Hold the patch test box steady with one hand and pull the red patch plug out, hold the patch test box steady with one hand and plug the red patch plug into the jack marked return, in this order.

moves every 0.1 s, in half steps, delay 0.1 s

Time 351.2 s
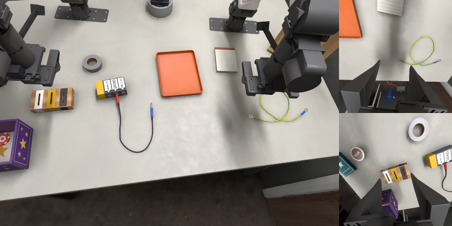C566 R422633341500600499600500495075 L570632334500600500600500495075

hold
R504500500501506498500 L487500499499498502500
R512500498503514497500 L470500500499496508500
R520500498506524496500 L444498500498494514500
R527500498509532493500 L419498501498494519500
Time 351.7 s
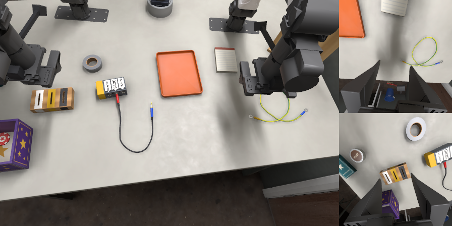C566 R423633341501600501599499489075 L567632334497600500600503497075

R536502498510536491500 L398498500498492521500
R543502496510538491500 L385496499498490521500
R546504498510540491500 L377498498497490523500
R546504498510540491500 L376498500499492523489
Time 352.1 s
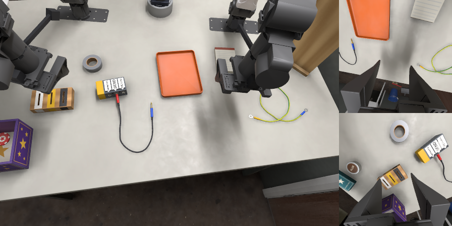C566 R430633340507600506594495466075 L548632334483599498599517502075

R547506496510540491500 L374500501499492523500
R547508496510538491500 L376502502498490521485
R546508498510538491500 L376504500498490521500
R544510499509538493500 L378506500498490521491
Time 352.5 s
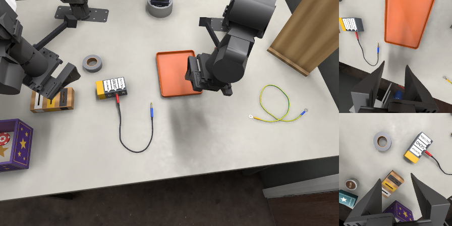C566 R439634339515598509582493443075 L524632334469595495595531507054

R543514496509538493500 L379510499499492523500
R543516496510538491500 L380512497499492523490
R541520496510540491500 L380518495498492521500
R538524497510540491500 L380522495498490521490
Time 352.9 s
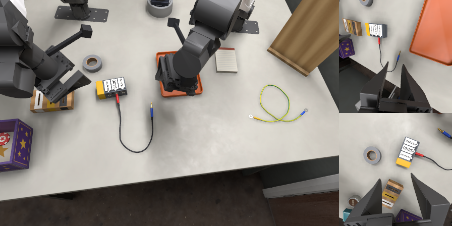C566 R447637339523597512564494424075 L501634333456589492589545511035

R532526496510540491500 L388526494497490523500
R525526498510540491500 L400528495499490523496
R518524499509538493500 L418530493500492522500
R512522498508534492500 L436532492498492519500
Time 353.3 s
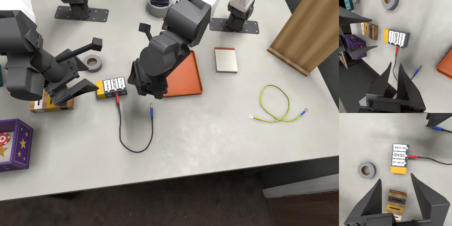C566 R452642339531595511542497409075 L481639332444582487580557516021

R507518499507528494500 L453528493497494516500
R504514500504522495500 L467524495499496513500
R503508499503514497500 L480516496499498508500
hold
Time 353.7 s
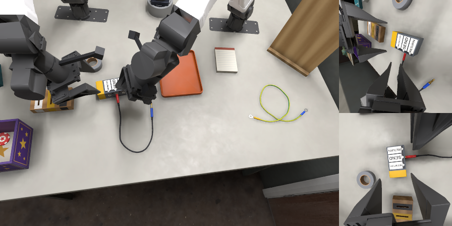C566 R453645339535593509526500403075 L473643331437576484574565518021

hold
hold
R505508498499504497500 L500508500503500499500
R510518498497506497500 L500516500504500500500
R510528496497508497500 L499522502
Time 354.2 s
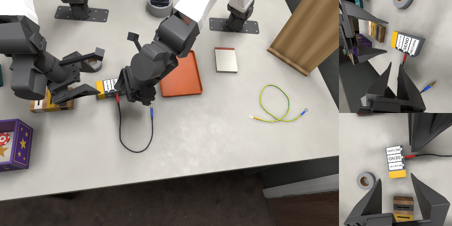C566 R454647338537593509523500403075 L473645330437576484574565518021

R509534495497508497500 L499526502504502500500
R506536496498506495500 L500528500
R505534498498506495500 L500530500504502500500
R504530500 L501528498
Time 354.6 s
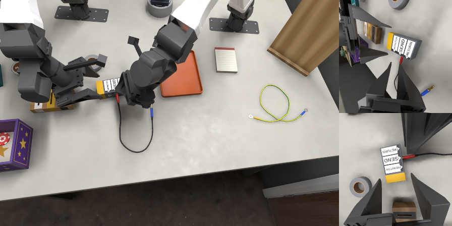C566 R455652338539592506519498402075 L473649331437577487574564519021

R502522501500502500460 L500526500503502499500
R502512501500500500460 L500520500503502499500
R500506500500500500460 L501514498
R500504500500500500490 L500508500502500501500
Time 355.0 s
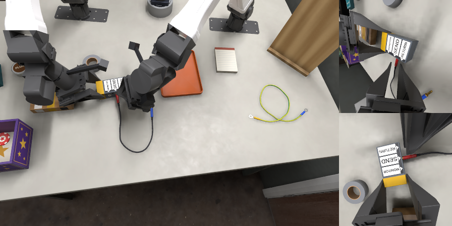C566 R456656338540592505518497402049 L473654331438577489575563520021

R498504499500502500490
R500504500500500500490
hold
hold
hold
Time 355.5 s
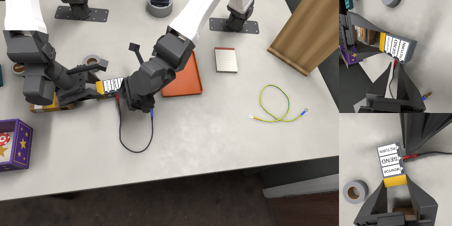C566 R456656338540591505518497402050 L473655331437577489575563521021

hold
R486518498500500511500 L495508496
R470532498500500522500 L492514494
R455544498499498534500 L488516493
R441556497498496545500 L486516492500498500500
R427564497500496552500 L486516492
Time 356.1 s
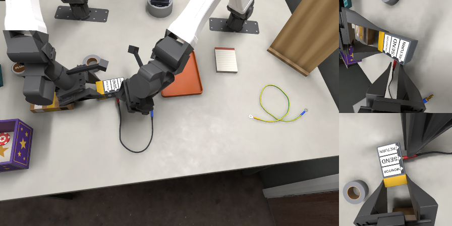C566 R455657338539592504518497402050 L471657330437577490575563521021

R417570495497496558500 L489512495500498500479
R419570496497496558500 L493506497
R417570495
hold
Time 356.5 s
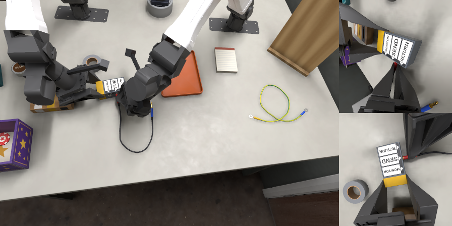C566 R455658338537593505518498402050 L469659329438577489575563521007

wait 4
R417564512503492555500 L501500466487494499500
R416564529511488557500 L506496435477486499500
R414562544515484556500 L505492417468482497500
R414562555519482558500 L507490401462478497500
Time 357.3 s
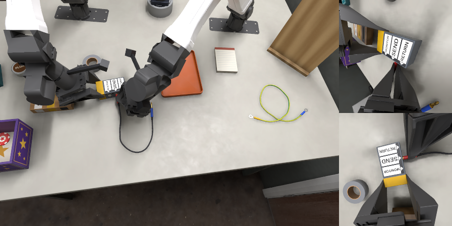C566 R455658339537593506518499402050 L470659328438577488575563521007

R413562561521480557500 L508486388458474497500
L509486382458474497500
R414562544515484556500 L506488394463478500500
R418562524507488555500 L499492445484492502500
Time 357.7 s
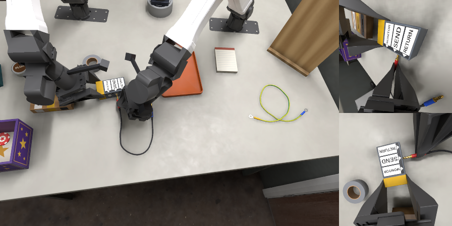C566 R455658339537593506518500402050 L472658320441577478575563520007

R420562505501492555500 L498498506506506502500
R421562491497496553500 L498500545516512503500
R421562491497498553500 L501502544514510502500
hold
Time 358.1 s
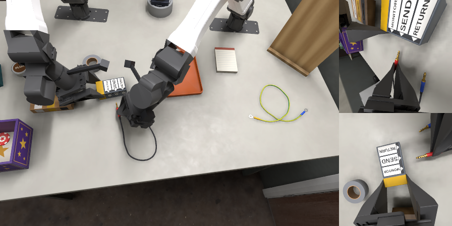C566 R455658338537593505518498402050 L472658318439576478574564519007

hold
hold
R423562493497498553500
hold
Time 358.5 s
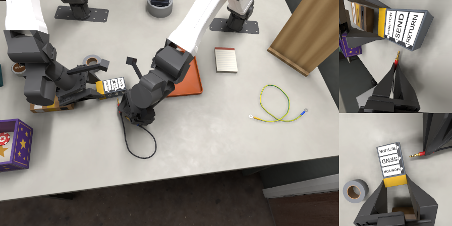C566 R455658338537593505518498402050 L472658321439577482574564520007

hold
hold
hold
hold
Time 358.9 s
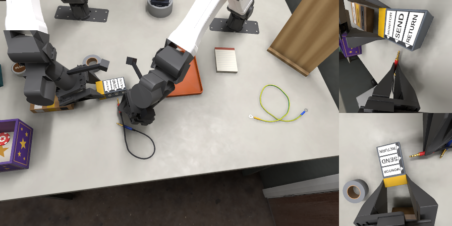C566 R455658338537593505518498402050 L472658321439577482574564520007

L513500505502502501500
L524500510506502502500
L525502513507502503500
L522500509506502502500
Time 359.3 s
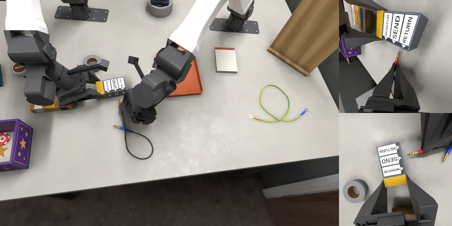C566 R455658338537593505518498402050 L474658322438577483574564521007

L511500509
L502498510
L499498508
L498498506
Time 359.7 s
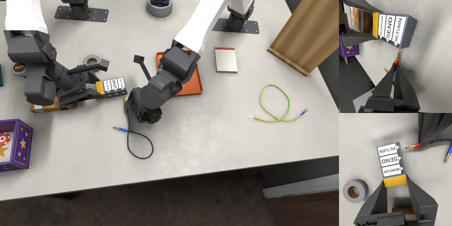C566 R455658338537593505518498402050 L477659323438577486574564522007

hold
hold
hold
hold
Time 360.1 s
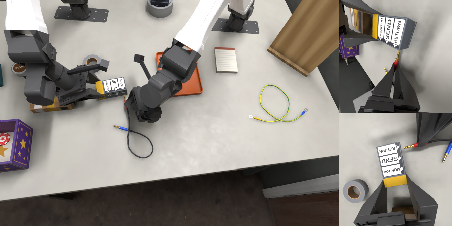C566 R455658338537593505518498402050 L476659324438577486574564522007

hold
hold
hold
hold
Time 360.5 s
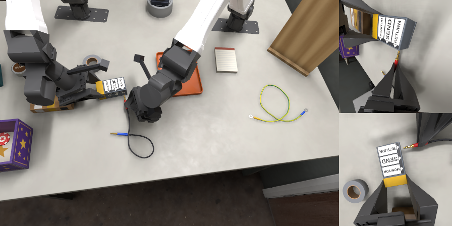C566 R455658338537593505518498402050 L476659324438577486574564522007

hold
L497496501
L498496506
L497496507500500500500
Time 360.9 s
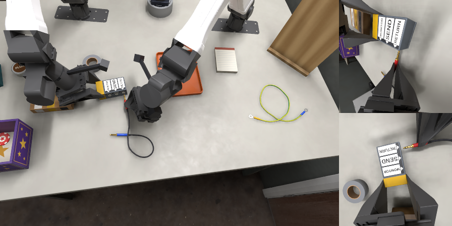C566 R455658338537593505518498402050 L476659324438577486574564522007

L496496509
L495498513502500501500
L496500524506502501500
L496500535510504502500
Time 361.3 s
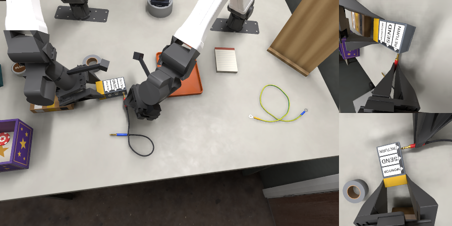C566 R455658338537593505518498402050 L476658326438577486574564522007

L495498533
L497498527
L498498525511506500500
hold
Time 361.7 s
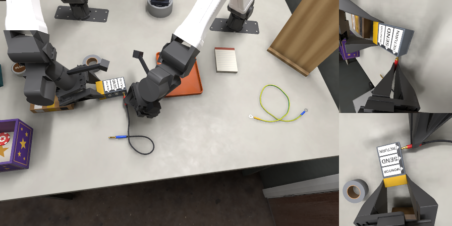C566 R455658338537593505519498402050 L475659328438577486574564522007

hold
hold
hold
hold
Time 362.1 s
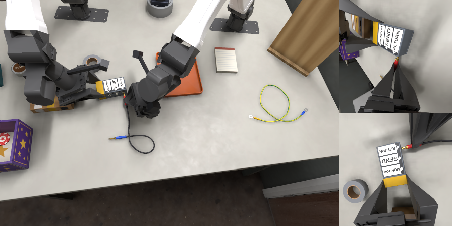C566 R455658338537593505519498402050 L476659328438577486574563522007

R426560464487506551500 L496496546518510503500
R428556435477514549500 L495494568528514505500
R431552412470520546500 L497492594541518506500
R433546391462526543500 L499488610549522508500
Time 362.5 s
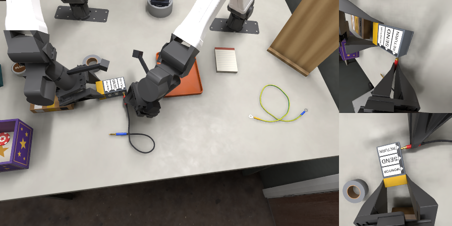C566 R455657337537593504518497402050 L475659330438577488574563522007

R433546387461528542500 L498486618549526508500
R434544385 L496484622548526510500
L495484624551522508500
R434544383 L499484626551518507500
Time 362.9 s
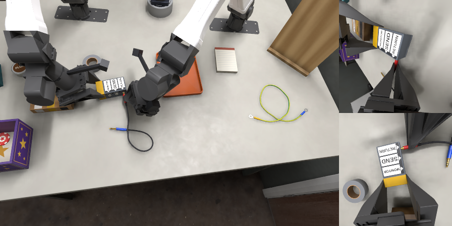C566 R455657337537593504518497402050 L475659332437577490574563522007

R436544379458532543500 L497482629553522507500
R436542379457532540500 L497482629
R436546390462530543500 L495484615547524507500
R433552407469526543500 L495488594541522506500
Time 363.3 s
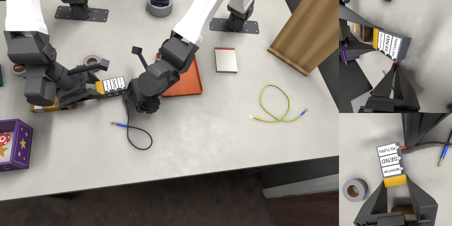C566 R455657337537593504520496402050 L475659333438577488574563524007

R429558431476520546500 L496490566528516505500
R428562454483514549500 L495490537517512505500
R426564475492508551500 L496492514507506503500
R423566491498504551500 L499494497501502503500
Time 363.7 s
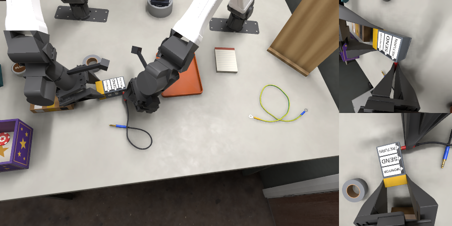C566 R454657337537593504520497402050 L475659332438578486574563523007

R423564491498502551500 L500494496498502504500
hold
R424562490
hold
R426560490496500550500 L497494503501502503514
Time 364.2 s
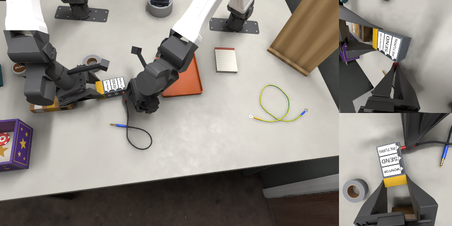C566 R454658338536593505519498402050 L475659331439578485574563522007

R445548492497500538500
R466532492497500523500
R487514495499502508500 L504486506
R505502498501502498520 L512478507
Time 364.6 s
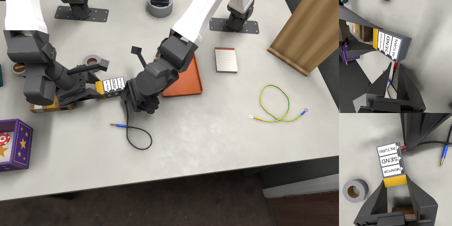C566 R455657338538592505518497402050 L475658331438577485574563522021

R505500498501502498500 L522468509
R503500497500500500500 L528462510
R499490497 L533454510
R494472498499500502500 L533452510
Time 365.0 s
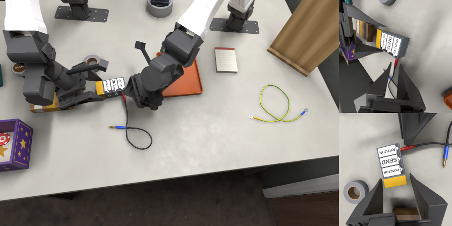C566 R456656338540591505518498402070 L478653332438577486574564522021

R490450498 L533452510
R486434498 L531454509
R476428496 L528456510
R469432496 L525460508
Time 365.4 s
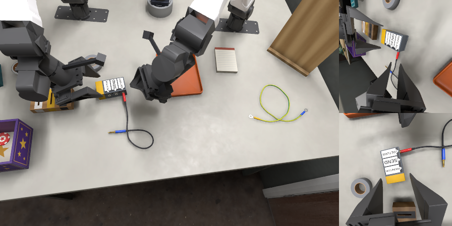C566 R455648337540591505518497402070 L484644333438577486574564522021

R470444494 L519468506
R475458494 L513478505
R484476496 L507488503
hold
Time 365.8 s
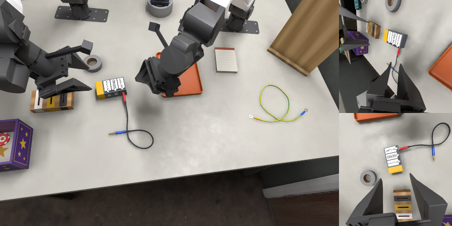C566 R450637336540592505518497402070 L488638335438577486574564522021

R497498501
hold
hold
hold
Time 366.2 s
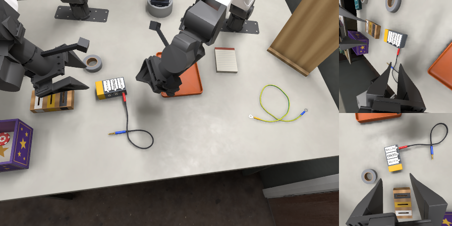C566 R449635336540592505517497402070 L488638335438577486574564522021

hold
hold
hold
hold
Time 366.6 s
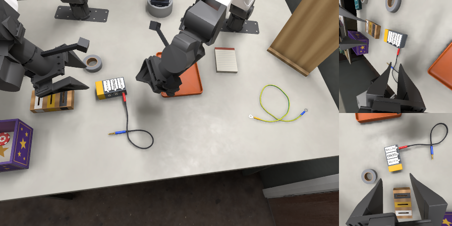C566 R449635336540592505517497402070 L488638335438577486574564522021

hold
hold
hold
hold
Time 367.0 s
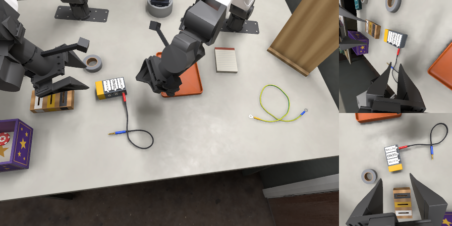C566 R449635336540592505517497402070 L488638335438577486574564522021

done
